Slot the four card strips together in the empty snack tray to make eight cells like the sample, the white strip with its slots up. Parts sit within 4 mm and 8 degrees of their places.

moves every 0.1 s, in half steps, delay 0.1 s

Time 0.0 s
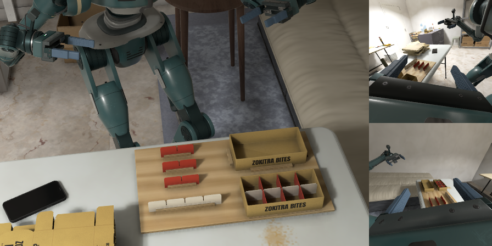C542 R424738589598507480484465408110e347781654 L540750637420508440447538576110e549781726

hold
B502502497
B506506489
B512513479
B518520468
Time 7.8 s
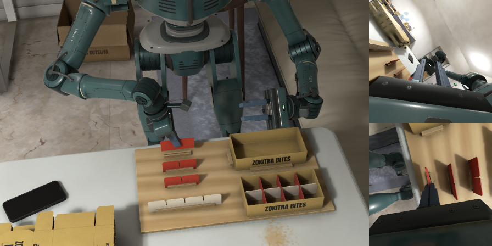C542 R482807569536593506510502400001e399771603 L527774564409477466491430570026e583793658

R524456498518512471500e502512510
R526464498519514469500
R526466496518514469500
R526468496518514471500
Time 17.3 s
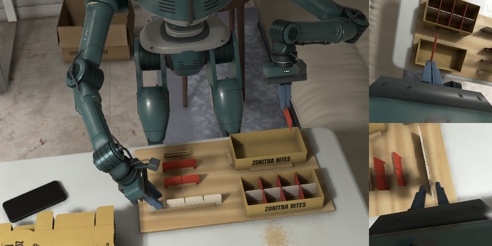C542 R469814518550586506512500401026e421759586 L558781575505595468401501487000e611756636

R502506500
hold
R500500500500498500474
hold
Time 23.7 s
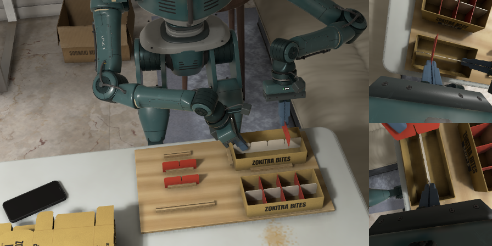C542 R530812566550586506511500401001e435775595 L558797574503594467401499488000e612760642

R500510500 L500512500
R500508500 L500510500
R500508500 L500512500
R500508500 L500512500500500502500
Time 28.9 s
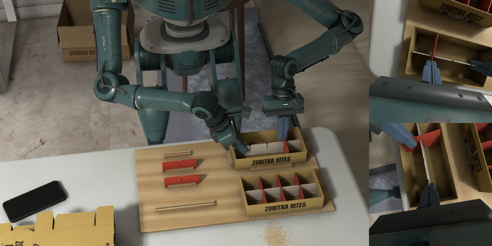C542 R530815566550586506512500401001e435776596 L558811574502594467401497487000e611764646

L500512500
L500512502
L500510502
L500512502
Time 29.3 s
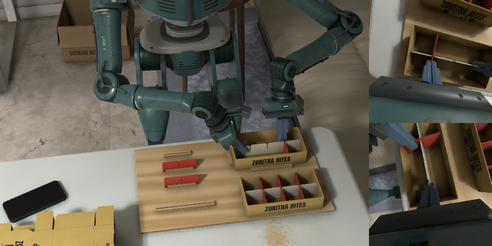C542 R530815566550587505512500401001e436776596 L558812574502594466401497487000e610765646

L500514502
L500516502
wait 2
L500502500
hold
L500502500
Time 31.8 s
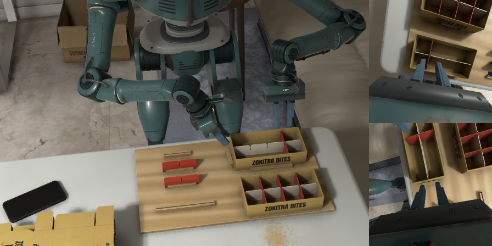C542 R510799561543590505512500401026e422769592 L557794574502594466401497487026e611760641

R398496471500500512500e440486505 L490458500
R401498473500500512500e445488508 L491470497
R407500476500500512500 L493480497
R416504480499500508500 L496488499
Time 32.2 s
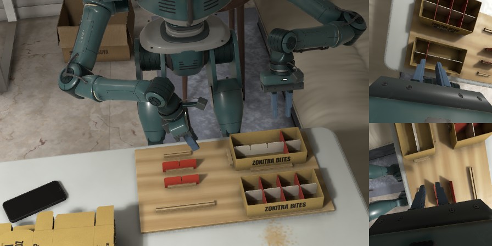C542 R489798555536593505512501401026e409766593 L556787574502594467401497487026e610759637

R429508487 L498494500
R448512490501500504500
R465510493
R479506497
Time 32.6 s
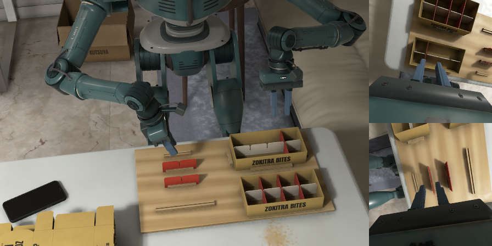C542 R478800553533594505512501401026e402764596 L555786574502594467401497487026e610759637

R490502500
hold
hold
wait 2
R506512499
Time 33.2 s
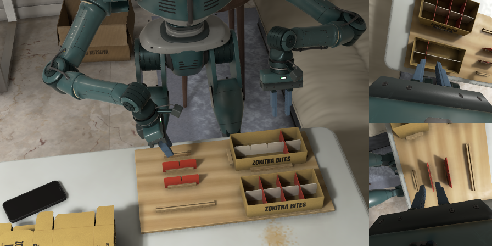C542 R476800553533594505512501401026e401764596 L555786574502594467401497487026e610759637

R512526500
R519542503500500498500
R523550503
R521550503
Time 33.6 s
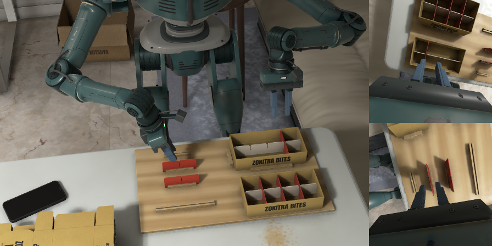C542 R479808554534594505512501401026e403767597 L555786574502594467401497487026e610759637

R517546504
R512534502
R508522501
R504510499
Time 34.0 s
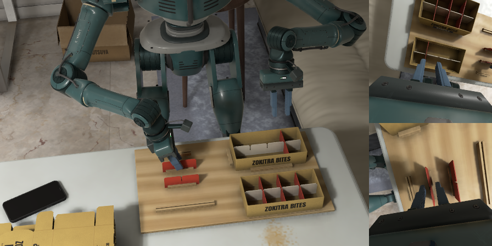C542 R482815554534594505512501401026e405770598 L555786574502594467401497487026e610759637

hold
hold
R500500500500500500474
hold
hold
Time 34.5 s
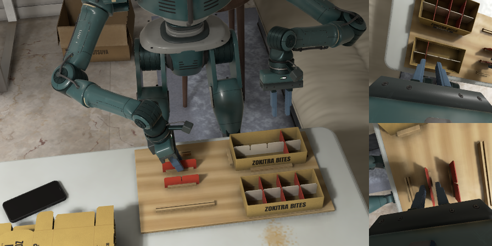C542 R482816554534594505512501401017e406770598 L555786574502594467401497487026e610759637

hold
hold
hold
hold
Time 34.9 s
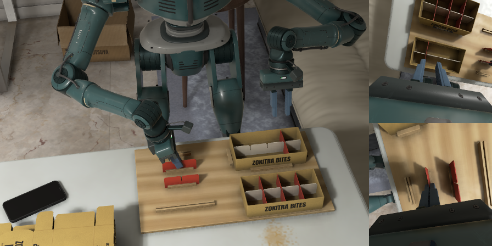C542 R482816554534594505512501401001e406770598 L555786574502594467401497487026e610759637

hold
R500484500 L496500499499502504500
R500466500500500498500 L491498495495504509500
R507448503503502491500 L487496494490508516500
R513442506510506484500 L483496493487510522500
R519446507515510478500 L480496491486512526500
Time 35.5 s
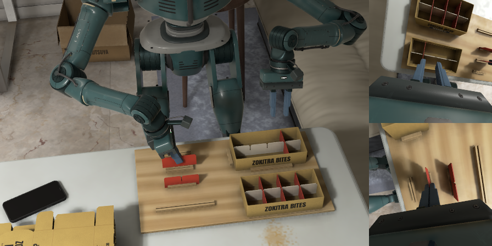C542 R483808554538592506511502401001e404768597 L553786573492592462401488491026e612759641

R522456509516512473500e498514512 L478496489484512529500
R524464511518514469500e498520516 L476494489482512529500
R526466510519514469500 L476494489482512529500
R524468509518512469500 L476492491482512529500
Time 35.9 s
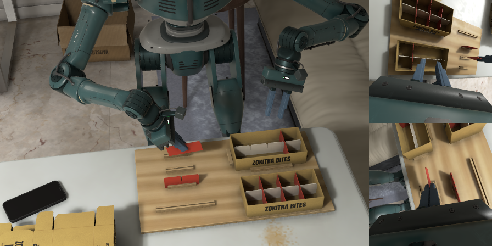C542 R488800556554584511504511401001e404770599 L549785571473585455404470501026e615758648

R524468509518512469500 L476492491482512531500
R524468509518514469500 L476492491482512529500
R523470507518514469500 L476492491482514529500
R523472507518512469500 L478490491482514529500
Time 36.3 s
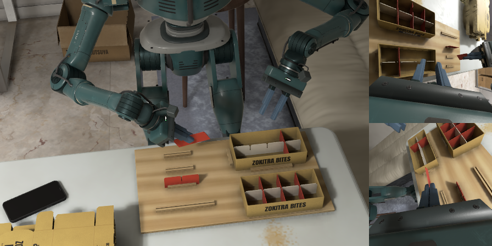C542 R493793558572568515498523403001e403774603 L544783569452571448413452514026e617757655

R523470507518512471500 L478490491484512529500
R523470507518514471500 L479490493484512529500
R521470507518514469500 L479490493482512529500
R521472507518512469500 L479490493482512529500
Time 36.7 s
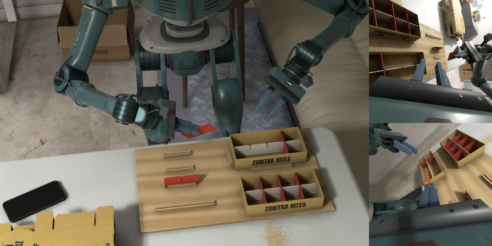C542 R498786559588546514495538408001e404780609 L539781567432550447429436530026e616760661

R521470505518512469500 L479490493482512529500
R521470505518514469500 L479490493482512529500
R519470505518514469500 L481488493482512529500
R517470504518512469500 L481488495482514529500
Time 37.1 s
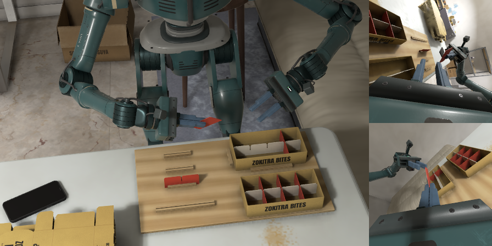C542 R503780560597524509496550413001e407786615 L535779566419528448447428544026e610770663

R519470503518512469500 L481490495482514529500
R519470503518514471500 L481490495484512529500
R517470504518514471500 L481488497484512529500
R517472504518514469500 L481488497482512527500
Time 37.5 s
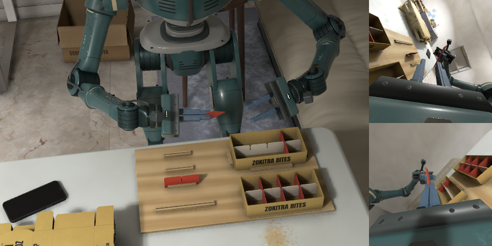C542 R507774561600501501500561421001e412791622 L531776565411504454468425557026e598783662

R514474502516512471500 L483488496482512525500
R512476502514510476500 L487490496485510522500
R508480501511510480500e531518530 L490492498491508518500
R508486501510508484500 L492496499494506513500
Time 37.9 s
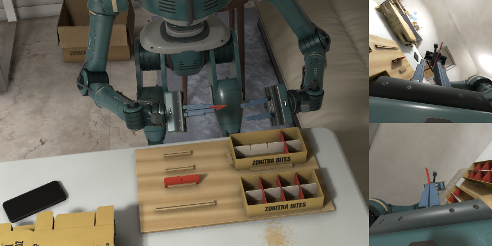C542 R510768562598482492507569428001e418796629 L528774564409483462486428567026e589790659

R506490501506504489500 L494496499495504509500
L498498500497502505500
hold
hold
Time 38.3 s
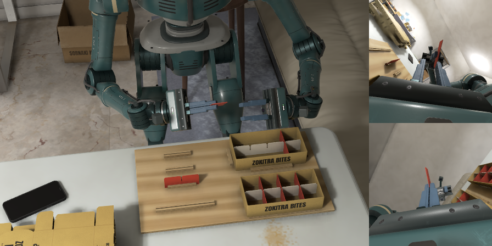C542 R511767562597476489509571430001e420797631 L527773564409477465491429570026e586791658

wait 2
L490492502500498500500
L479484505500496502500
L463476510498494502500
L451472510498494502500
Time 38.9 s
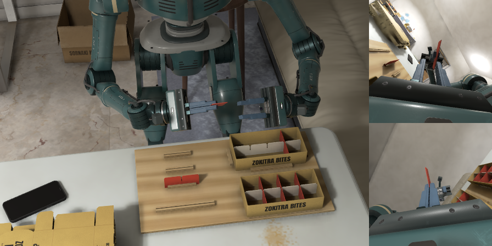C542 R511767562597476489509571430001e420797631 L524771565410476463491429570026e586792660

L448478504
L451488497
L463496496
L475500496
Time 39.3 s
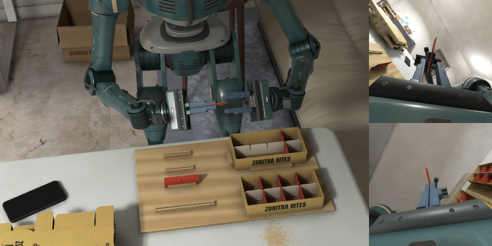C542 R511767562597476489509571430001e420797631 L514768565411475462490429570026e583793658

L488500498500498500500
hold
hold
L500500500500500500474
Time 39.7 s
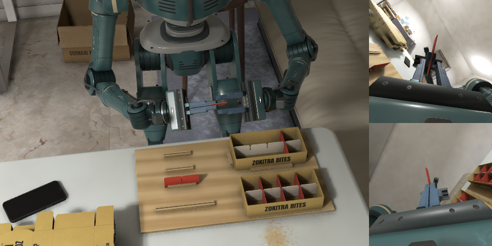C542 R511767562597476489509571430001e420797631 L511768565411475461489429570026e582793658

hold
hold
hold
hold
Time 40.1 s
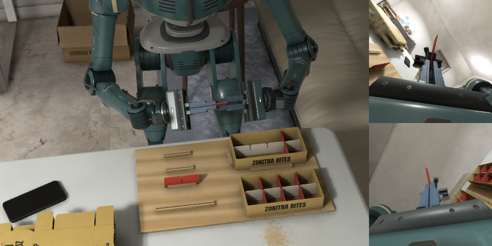C542 R511767562597476489509571430001e420797631 L511768565411475461489429570001e582793658

hold
hold
hold
R500500500500500500513
hold
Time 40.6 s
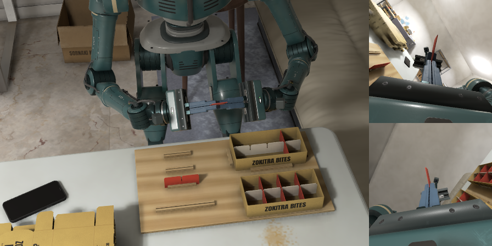C542 R511767562597476489509571430006e420797631 L511768565411475461489429570000e582793658

hold
hold
R490500500 L508498501
R473500496 L525496502
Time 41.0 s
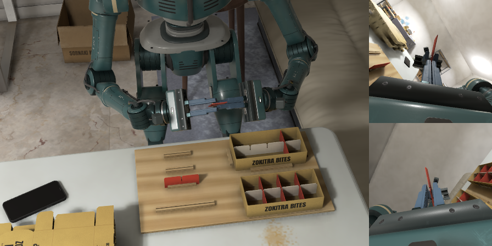C542 R510767562597476489509571430014e420797631 L512767565411475461489429570000e582793658

R456504493497498505512 L531500503505498491500
R444508488492496513500 L529508504511492482500
R447512484487492522500 L521516503516488473500
R463516483484488527500 L516522502518488471500
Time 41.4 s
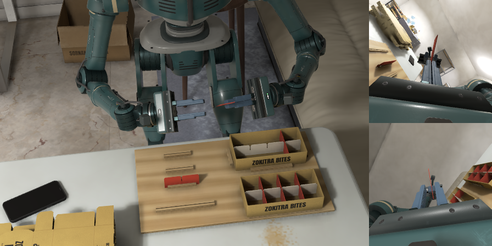C542 R501768560598482491506569428026e414796630 L517768566411485457481427566000e588790660

R475520484481486531500 L514522500519488469500
R483520484481486533500 L512524500519488469500
R485520484481486533500 L510524502519486469500
R485520484481486533500 L512524502519486469500e557426477
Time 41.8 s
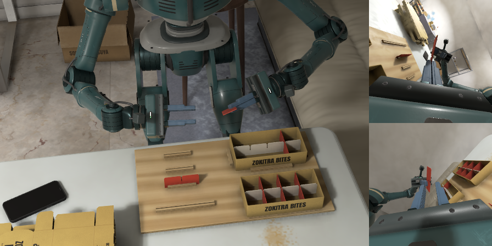C542 R495772556600507504499558418026e405787618 L520774566416515448455426551000e607773658

R487520484481486531500 L513522504519488469500e537444478
R487520484481486531500 L513522504519488469500
R489520483481486533500 L512522502519486469500
R487520484481486533500 L512524502519486469500
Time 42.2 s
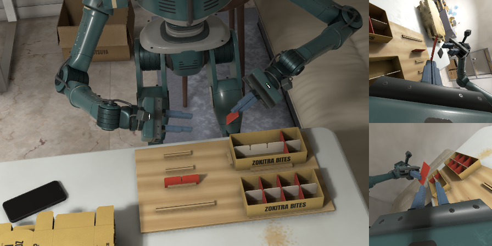C542 R492777553594531511496545411026e403779609 L522778567427540444435433536000e612765654

R487520484481486533500 L512524502521486468500
R487522482482486531500 L514524502519486469500
R487522482481486531500 L515522504519486469500
R485524482481486533500 L515522506519486469500
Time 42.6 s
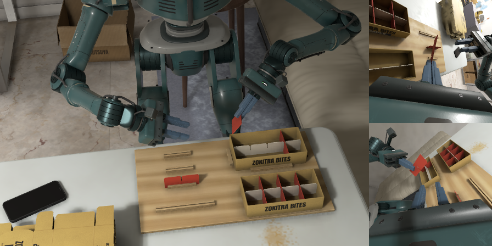C542 R489781549583553515496532405026e403772601 L525783567445562445418446520000e609767648

R483524482481486533500 L515524506519486469500
R483526480481486531500 L515526506519486469500
R483528480481486531500 L515526506521486468500
R483530480481488533500 L517526507519488469500
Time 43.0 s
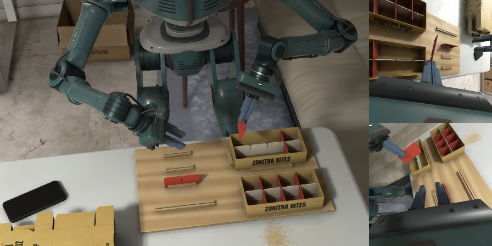C542 R485786545566573514500518402026e405765595 L528788568467580450407464504000e604768638

R481534479481488533500 L518530509519488469500
R476540477481486531500 L520534509519486469500
R475544480482486529500 L517534507518488471500
R479544483486490524500e511498494 L515530508516490475500
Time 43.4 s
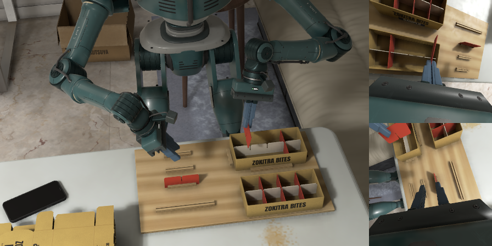C542 R480794541547588509508506400026e407761592 L532795570490591460401485492000e599769630

R484536486489492520500 L513524506511492482500
R489526492492494513500 L509516505508494487500
R493512493495498507500 L505510503
R495506497
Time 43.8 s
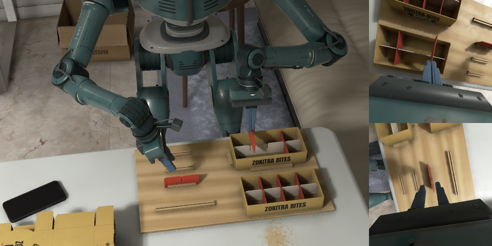C542 R478800538537593505512500401026e408761591 L534799571501594465401496487000e596770627

hold
R500500502
hold
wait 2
R500502500 L500502498499500496500e501492492
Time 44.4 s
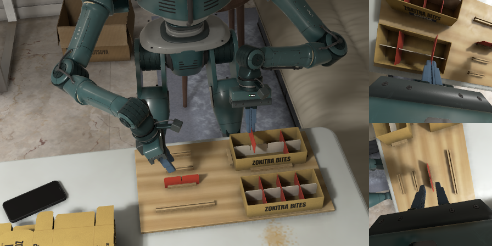C542 R478800538537593505511500401026e408761591 L534799571501594465401496487000e596770627

R502506500 L497504496499502492500e497488482
R504508501 L497504496498502490500e497488482
R504508501 L498508498
R504508501 L500510500e504492497
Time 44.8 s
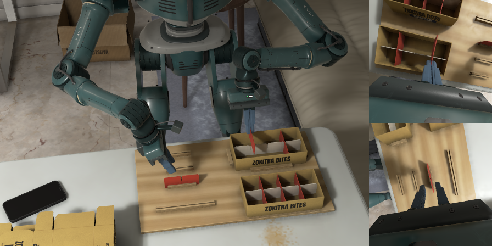C542 R478801538537593505511501401026e408762591 L534800571505593464401501488000e595768624

R506510501 L500514502
R506510501500498500500 L500512500
R506510499 L500512500
R504510499 L500512500
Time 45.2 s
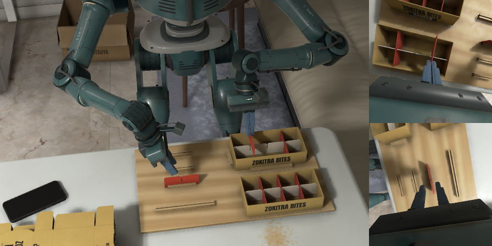C542 R479804539537593505512501401026e410763591 L534803571505593465401501488000e596768624

R504510501 L500512500
R504512501 L500512500
R506512501 L498512500
R506512499 L500514500
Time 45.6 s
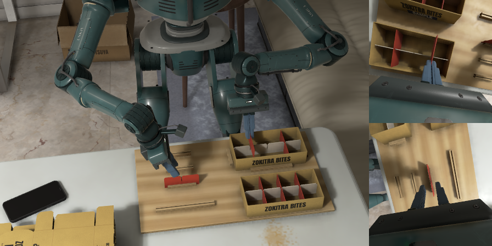C542 R480806539537593505512501401026e410764591 L534805571506593464401501488000e596768625

R504510499 L500512500
R504510501 L500512500
R506512501 L500512500
R506512501 L500514500
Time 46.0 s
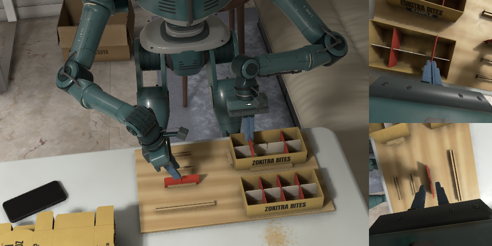C542 R481808539537593505512500401026e411764592 L534807571505593464401501488000e596769626

R504512501 L500514500
R504510501 L500514500
R504512499 L500514500
R504512499 L500512500
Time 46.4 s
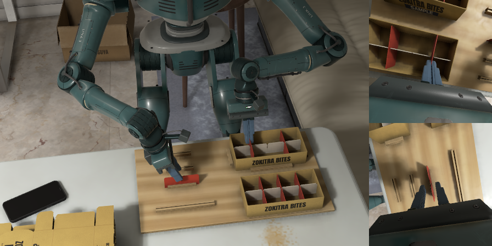C542 R482811539536593505512501401026e412765592 L534810571505593464401501488000e596770627

R504512499 L500512500
R504510501 L500512500
R504510501 L500510500
R504510501 L500510500
